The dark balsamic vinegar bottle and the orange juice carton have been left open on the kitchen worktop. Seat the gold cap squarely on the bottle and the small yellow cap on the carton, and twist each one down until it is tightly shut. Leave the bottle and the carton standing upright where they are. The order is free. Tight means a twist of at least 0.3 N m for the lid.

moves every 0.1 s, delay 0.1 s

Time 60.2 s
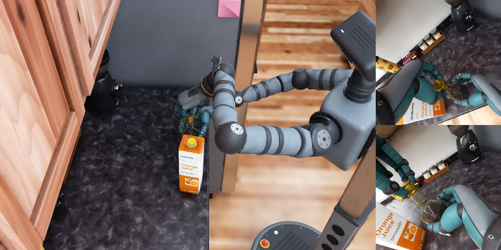C547 R500757482459534416410500544055t515505624i520575626m504576626r487576622l472571609e607734529 L501732479500600500599500489024t516475624i524436625m505436625r490460563l479461557e527685409

L502499501500548500500t501465487i498518494m500516493r500500497l500500498
L502499501500547500500i497517494l500500498
Rt502539493 L502499500500545500500r500499497l500499498
L502499500501544500500r500499497l500499498e501501498
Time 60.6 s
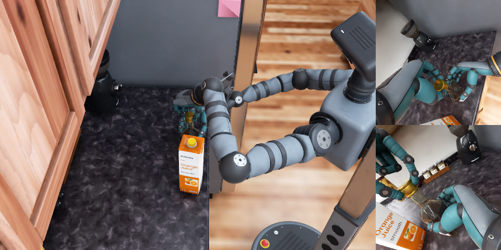C547 R500757482459534416410500544055t515505624i520575626m504576626r487575622l472571609e607734529 L501732480500600499566499425023t516475624i525437625m506436625r490460560l479460554e530696397

L502498499501544501500
L502498499500544501500r500499498l500499498e492500515
L503499500500546500500
L503498500501544500500
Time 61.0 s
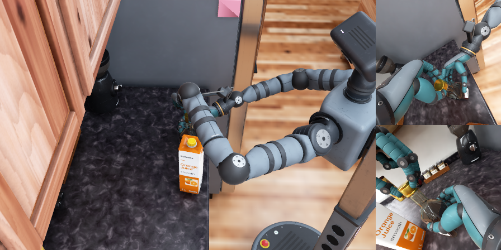C547 R500757482459534416410500544055t515505624i520575626m504576626r487575622l472571609e607734529 L501732479500600499505499400024t516475625i524437625m506436625r490459557l478459552e529696398

L503498500501537501500r499498499
L503498500500525501500
L503498500500512500500
Lt498466486
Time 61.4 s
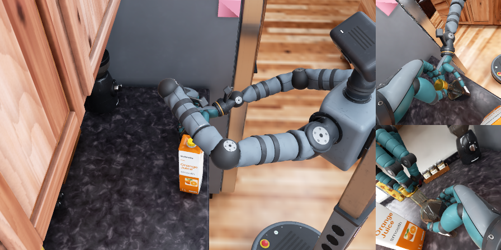C547 R500757482459534416410500544055t516505624i520575626m504575626r487575622l472571609e607734529 L501732480500600500452500412023t518475625i523436625m505437625r490457556l478459551e525694408

hold
Lt496466486
L503498500500504500500
L503498499500511500500
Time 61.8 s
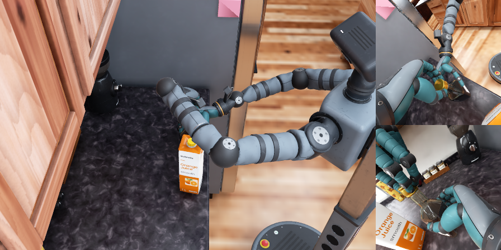C547 R500757482458534416410499544055t516505624i520575626m504575626r487575622l472571609e607734529 L501732480500600500450500413023t519475624i523436625m505437625r490457556l478459551e525694409

L503498499500516501500t495466486i498518493
L503498500500518501500
L503498500500514500500
Lt493467487
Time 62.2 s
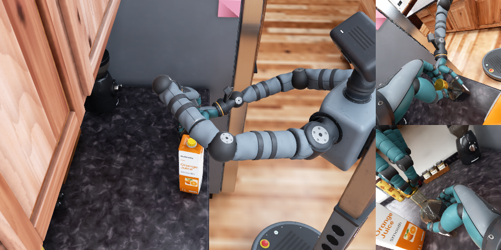C547 R500757482458534416410499544055t516505624i520575626m504575626r487575622l472571609e607734529 L501732480500600500433500426023t519474624i524436625m505437625r490457556l478459551e523694414

Rt500539493i500479495m500489497
hold
L503498499
L503498499499505500500t492467487
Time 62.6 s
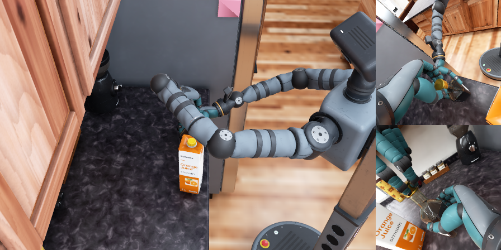C547 R500757482458534416410499545055t516504624i521575626m504575625r487575622l472571609e607733529 L501732480500600501430500429023t519474624i524436625m505437625r490457556l478459551e523694416

L503498499499512500500
L503498499500513500500t491467487
hold
Lt490467486
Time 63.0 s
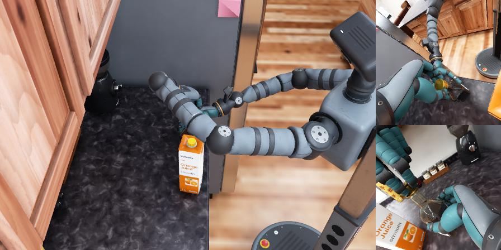C547 R500757482458534416411499545055t516504624i521575626m504575625r487574621l472571609e607733529 L501732479500600500423500436023t519474624i524436625m505437625r490457556l478459551e522694419

Rt499540493i499480495
hold
L503498499500504500500t489467486i497517494
L503498499500509500500
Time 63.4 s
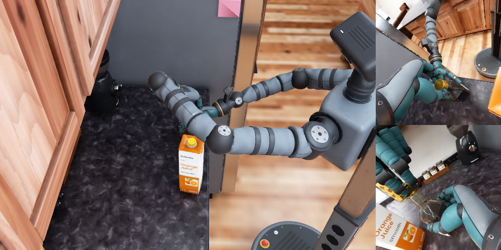C547 R500757482458534416411499545055t515504624i520574626m504575625r487574621l472571609e606733529 L501732479500600500422500438023t518474624i524436625m505437625r490457556l478459551e522694419

L503498499500509500500
hold
hold
Rt498531496i500485496m501493498 Lt496476492i499514496m501512495
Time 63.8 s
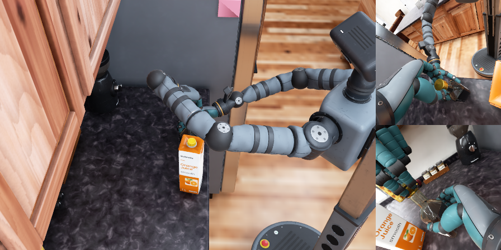C547 R500757482458534416411499545055t515504624i520574626m504574625r487574621l472571609e606733529 L501732479500600501417501445023t516474624i523436626m505437625r490457556l478459551e522694422

Rt499510500i500495499m500497499r500499500 Lt497491498i500505499m501504499
Rt500499500i500501500m500501500r500501500l500501500 Lt500501500i500499500m500499500
Rt500499500i500502500r500502500l500502500 Lt499501500i499499500
Rt500499500i500502500m500502500r500503500l500503500 L503499499499501501500t498502500i499498500m499498500
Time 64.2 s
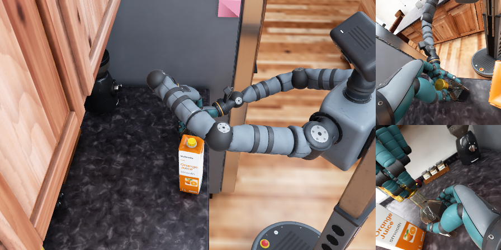C547 R500757482458534416411499545058t515502624i521575625m504575625r487574621l472571609e606733529 L501732479500600501417501445025t518476625i524435626m505436626r490457556l478459551e522694422

Rt500499500i500502500m500503500r500503500l500503500 Lt499502500i500498500m500498500
Rt500496500i500507500m500508500r500507500l500507500 Lt499504499i500495499m500494499r500501501l500501501
Rt500492500i500518500m500518500r500516500l500517500 Lt498509499i500490499m501488499r500501502l501502503
Rt500489499i500523499m500520500r500518500l500521498 Lt499507500i500490500m501489500r500502506l501502505
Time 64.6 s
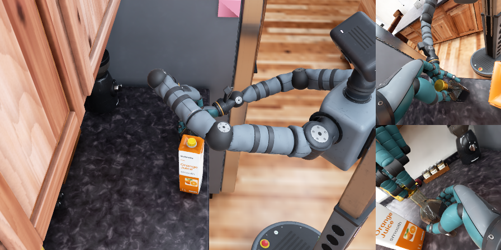C547 R500758482459534416410500544064t515500624i521579625m504579625r487579621l472575609e607734529 L501732479500600500416500446031t517479624i524432626m505433625r490457556l478459551e522693422

Ri500516500m500515500r500515500l501517496 Lr500501504l501501503
R503498499t500497500r500509500l500510496 Lt499501500i500497500r501503504l500500502
Rt500502501 L502499500m501499500r500501505l500500502
Rt500504501i500499500
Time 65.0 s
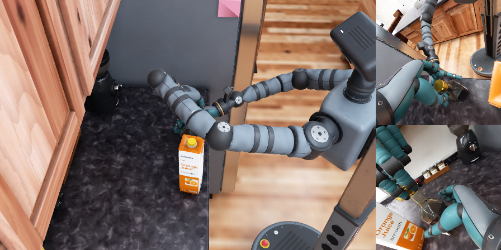C547 R500757482459534415410500544095t515489623i521601625m504599625r487598622l473596607e607734529 L501732479500600500416500446049t516486624i524422626m506422625r490459561l478461555e522693422

Rt500504501r500501500 L502497500
L502494500l501500502
L503490499r500500501
R503498500 L503488499500499500500
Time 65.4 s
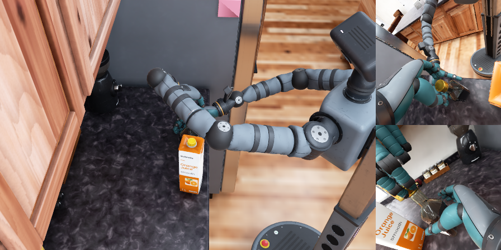C547 R500757482459534415410500544091t515494625i521600625m504599625r487600622l472600605e607734529 L501731479500600500416500446048t515485624i524422625m506422625r490460565l478461557e522693422

R506498504 L502492500500489500500l500500501e502495494
R509499510 L502497500500477500500l500500501
R512499518 L503499499500467500500
R515498524 L502499499500460500500
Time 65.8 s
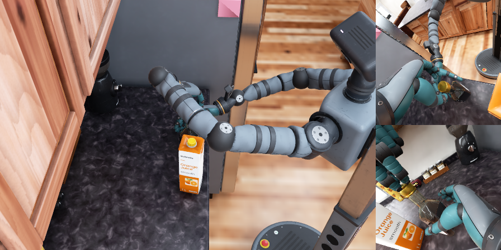C547 R502757485459534416410500544091t515494625i521600625m504599625r487600622l472600605e608734531 L501727479500600500427500432048t515485624i524422625m506421625r490460566l479461559e523691418

R516499526 L502499500501457500500
R515499524 L502499500501456500500
R512499518 L502499500500456500500
R508499511 L502500500500456500500e508502483
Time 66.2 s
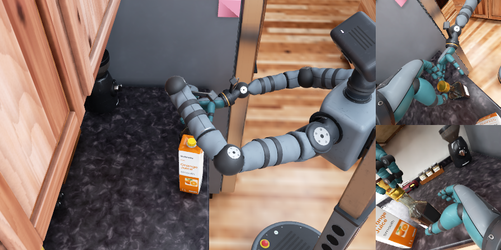C547 R507757496459534416410500544091t515494625i521600625m504599625r487600622l472600605e616738536 L501727479500600500483500402048t515485624i524422625m506421625r490460566l479461559e527696402

R504499504 L502500500500457500500
L502499499500457500500
L502500499500456500500
L502499500501457500500
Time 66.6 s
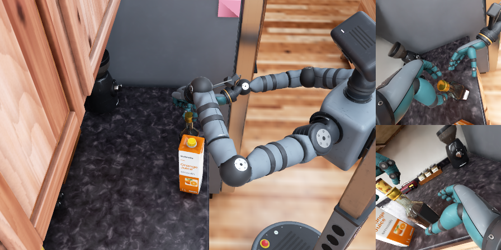C547 R509757499459534416410500544091t515494625i521600625m504599625r487600622l472600605e617738537 L501727479500600499540500408048t515485624i524422625m506421625r490460566l479461559e530697396

L502498501501463500500
L501499501500472500500
L501499500500484500500
hold
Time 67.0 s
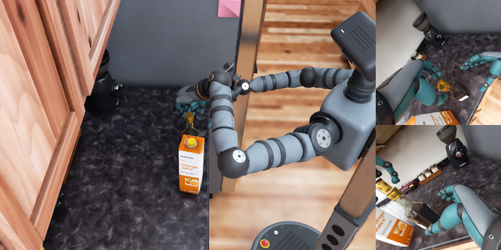C547 R509757499459534415410500544091t515494625i521600625m504599625r487600622l472600605e617738537 L501727479500600500587500450048t515485624i524422625m506421625r490460566l479461559e528693400

hold
hold
hold
L502500500
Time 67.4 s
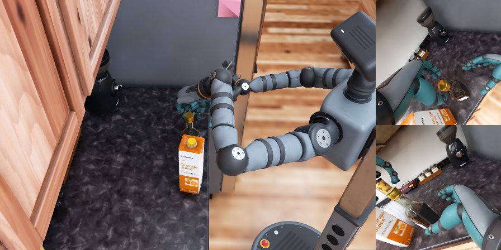C547 R509757499459534415410500544091t515494625i521600625m504599625r487600622l472600605e617738537 L501727479500600500589500454048t515485624i524422625m506421625r490460566l479461559e528692401

hold
hold
L502500500
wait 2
L500511501
L499523501e499504501
R502499500 L499524501e499504501
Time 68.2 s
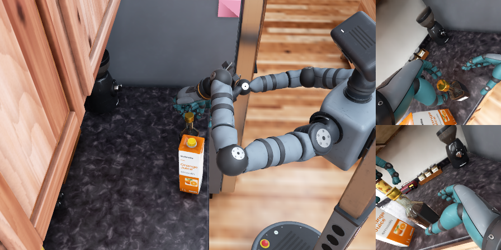C547 R509757499459534416410500544091t515494625i521600625m504599625r487600622l472600605e617738537 L501728479500600500589500454048t515485624i524422625m506421625r490460566l479461559e528693401

L501519500e499505501
L502513500e499504500
L502506500e499501502
L502502500e500498501
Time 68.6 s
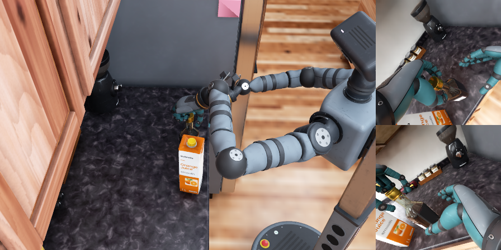C547 R509757499459534416410500544091t515494625i521600625m504599625r487600622l472600605e617738537 L500739480500600500589500454048t515485624i524422625m506421625r490460566l479461559e528695400

Le500498501
hold
hold
Lt500497500i500503500m500503500
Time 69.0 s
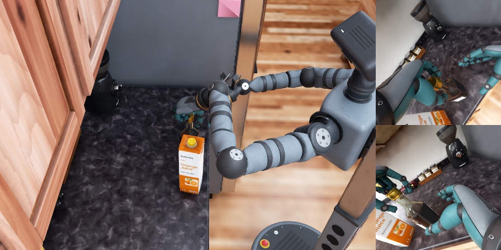C547 R509757499459534416410500544091t515494625i521600625m504599625r487600622l472600605e617738537 L500739480500600500589500454048t515485624i524422625m506421625r490460566l479461559e528695400

Lt500495500i500505500m500505500
Lm500505500
Lt500496500i500505500m500505500
Lt500496500i500505500m500505500
Li500505500m500505500
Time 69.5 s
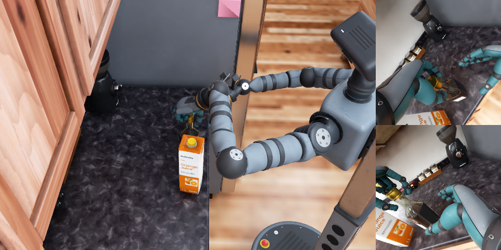C547 R509757499459534416410500544091t515494625i521600625m504599625r487600622l472600605e617738537 L500739480500600500589500454039t515481624i524427625m506427625r490460566l479461559e528695400

Lt500497500i500505500m500505500
Lt500497500i500505500m500505500
Lt500497500i500505500m500505500
Lt500497500i500505500m500505500
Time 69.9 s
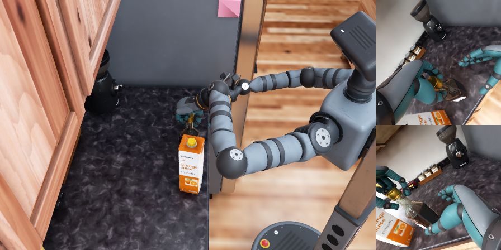C547 R509757499459534415410500544091t515494625i521600625m504599625r487600622l472600605e617738537 L500739480500600500589500454030t515477624i524432625m506432625r490460566l479461559e528695400

Lt500496500i500505500m500505500
Lt500496500i500505500m500501500
Lt500501500i500503500
Lt500492498i499503499m500505498r500500499l500500499
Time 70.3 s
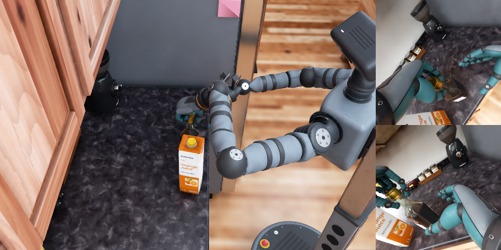C547 R509757499459534415410500544091t515494625i521600625m504599625r487600622l472600605e617738537 L500739480500600500589500454022t515475624i524438626m506437626r490460566l479461559e528695400

Lt501484496i499507497m499509496r500500497l501500497
Lt501483496
Li499507498m499509497r500500497
L501495499r500500497l501499498
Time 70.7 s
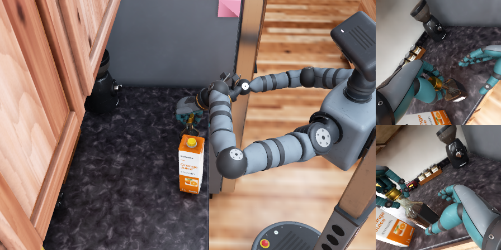C547 R509757499459534415410500544091t515494625i521600625m504599625r487600622l472600605e617738537 L500739480500600500589500454019t515473624i524440625m506438625r490460564l479461557e528695400

L499490498500499500500l501500498
L494485497500498500500t501484495i499508497r500500497l500500498
L489483495500498500500t501481494i498509497m500511495r500500497l500500498
L483483490500498501500t501479493m500512494l500500498
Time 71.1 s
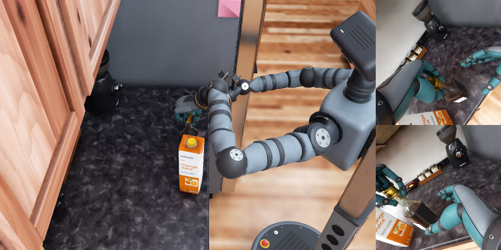C547 R509757499459534415410500544091t515494625i521600625m504599625r487600622l472600605e617738537 L499737479500600500590500456019t515473624i524440625m506438626r490460561l479460555e528694400

L476486485500497501500t502478493i498510496r500499497l500499498
L471490480500497500500l500499498
L469492478500498500500t501479493
L468494477500498501500
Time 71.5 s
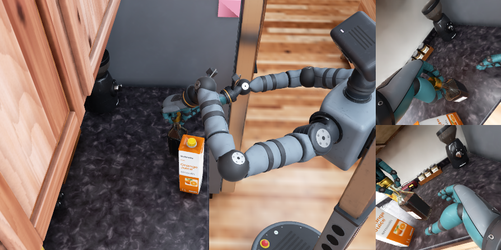C547 R509757499459534416410500544091t515494625i521600625m504599625r487600622l472600605e617738537 L488731472500600500591500459018t516472624i524440625m506438626r490460558l479460552e529695398

L469495476500498501500t501478493i498509497r500499499l500499499
L469496475500498501500
L469497475
L470497474500498501500r499498499
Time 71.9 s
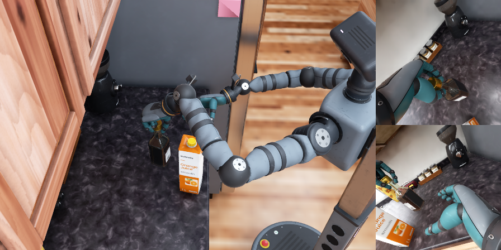C547 R509757499459534416410500544091t515494625i521600625m504599625r487600622l472600605e617738537 L473730462500600500592500462018t515473624i524440625m506438625r490459557l478459551e530698396

L470498474
L470498474500498500500
L471499473e497492509
L472499473500498501500
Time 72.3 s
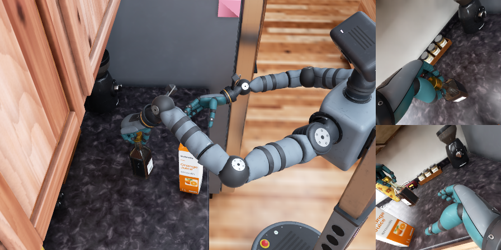C547 R509757499459534416410500544091t515494625i521600625m504599625r487600622l472600605e617738537 L458731450501600500593499464018t515473624i524440625m506438625r490457556l478458551e529698397

L473499473500497502500
L476502474500497501500
L479503477500498501500
L484505480500498501500
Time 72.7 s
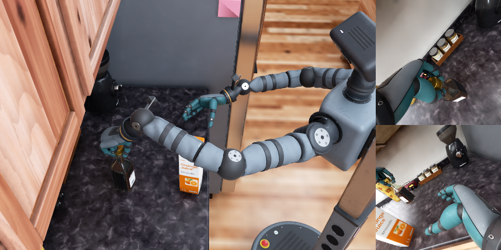C547 R509757499459534416410500544091t515494625i521600625m504599625r487600622l472600605e618738537 L445732438500600500595500468018t515473624i524440625m506438625r490457556l478458551e528696401

L489507484500497501500
L495508490500497501500
L500509495499498500500
L503506499
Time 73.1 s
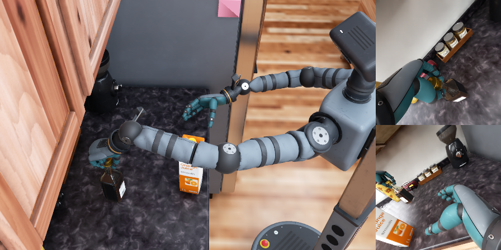C547 R509757499459534416410500544091t515494625i521600625m504599625r487600622l472600605e618738537 L438736430500600500596500471018t515473624i524440625m506438625r490457556l478458551e526696406

L504503501
L504502500
L504501499
hold
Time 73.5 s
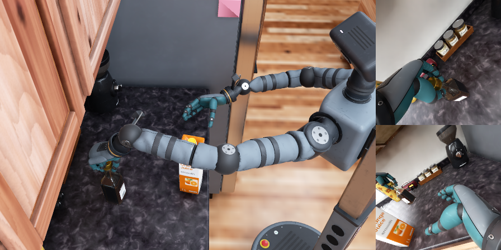C547 R509757499459534415410500544091t515494625i521600625m504599625r487600622l472600605e618738537 L438739430500600500596500472018t516473624i524440625m506438625r490457556l478458551e525697406

hold
hold
L504500500t500489497i499505498m500506497
Lt500501500i500501500m500501500
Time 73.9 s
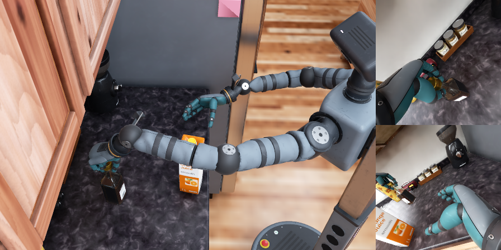C547 R509757499459534416410500544091t515494625i521600625m504599625r487600622l472600605e618738537 L438739430500600500596500472018t516473624i524440625m506438625r490457556l478458551e525697406

Li500499500m500499500
Lt500501500i500498500m500498500
Lt500501500i500497500m500497500
L503500500t500502500i500497500m500497500
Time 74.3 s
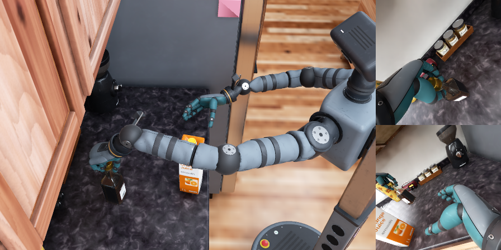C547 R509757499459534415410500544091t515494625i521600625m504599625r487600622l472600605e617738537 L438739430500600500596500472022t516475624i524438625m506436626r490457556l478458551e525697405

Lt500508500i500489500m500490500r500501504l500501503
Lt500512500i500482500m500486500
Lt500515500i499479500m500483500r500502507l501502506
Lt500510500i500487500l501501504
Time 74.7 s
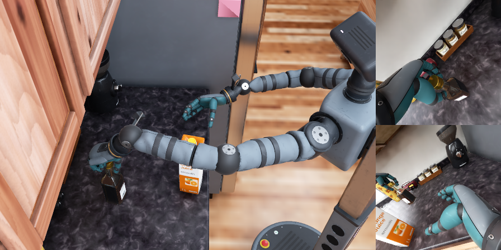C547 R509757499459534415410500544091t515494625i521600625m504599625r487600622l472600605e617738537 L438739430500600500596500472039t516481624i524428625m506427626r490458559l478459553e525697406

Li500495500r500499503l500500503
Lr500500502l500500502
Lr500500502
Lr500501503
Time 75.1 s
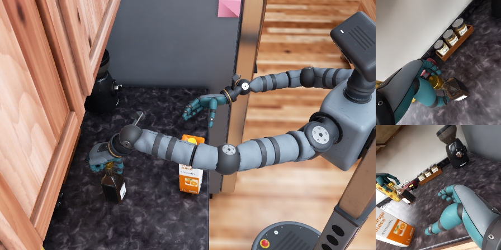C547 R509757499459534415410500544091t515494625i521600625m504599625r487600622l472600605e617738537 L438739430500600500596500472060t515491624i524415625m506416626r490458563l478460557e525697406

Lr500500501l501500501
Lr500501501
L503496500
L503492500l500501501
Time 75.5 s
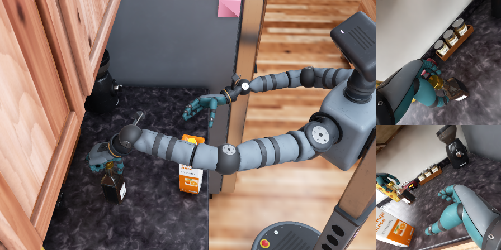C547 R509757499459534415410500544091t515494625i521600625m504599625r487600622l472600605e617738537 L438739430500600500596500472061t515491624i524415625m506416626r490459566l479460559e525697406

L504485500
L504477500
L504471500
L506469500
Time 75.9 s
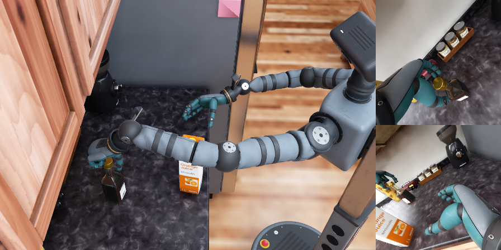C547 R509757499459534415410500544091t515494625i521600625m504599625r487600622l472600605e617738537 L438733430500600500596500472061t515491624i524415625m506416626r490460566l478461560e525695407

L511470500
L517472500
L524476499e509494481
L531482499
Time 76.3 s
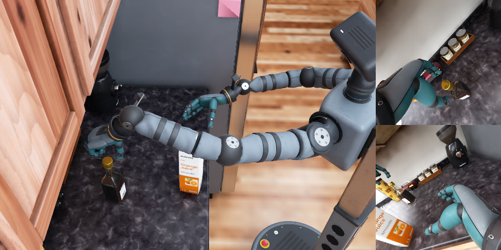C547 R509757499459534415410500544091t515494625i521600625m504599625r487600622l472600605e617738537 L441720430500600500596500472061t515491624i524415625m506416626r490460566l478461560e526691407

L530488500
L523492500
L515495500
L508498501
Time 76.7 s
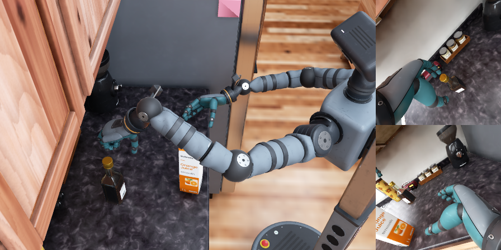C547 R509757499459534415410500544091t515494625i521600625m504599625r487600622l472600605e617738537 L452714430499600500596500472061t515491624i524415625m506416626r490460566l478461560e531693396

hold
hold
hold
hold
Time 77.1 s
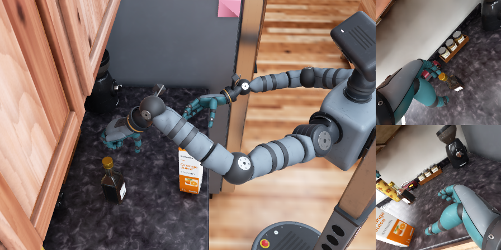C547 R509757499459534415410500544091t515494625i521600625m504599625r487600622l472600605e617738537 L454714430500600500596500472061t515491624i524415625m506416626r490460566l478461560e531693395

hold
hold
hold
hold
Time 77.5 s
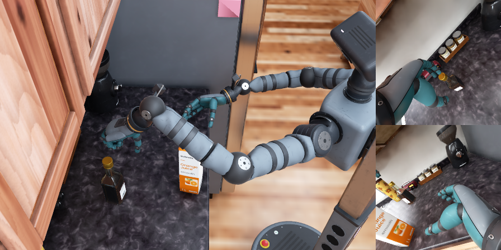C547 R509757499459534415410500544091t515494625i521600625m504599625r487600622l472600605e617738537 L454714430500600500596500472061t515491624i524415625m506416626r490460566l478461560e531693395

hold
hold
hold
hold
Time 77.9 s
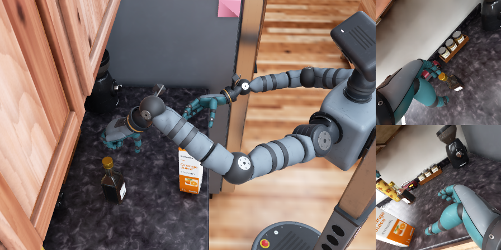C547 R509757499459534416410500544091t515494625i521600625m504599625r487600622l472600605e617738537 L454714430500600500596500472061t515491624i524415625m506416626r490460566l478461560e531693395

done
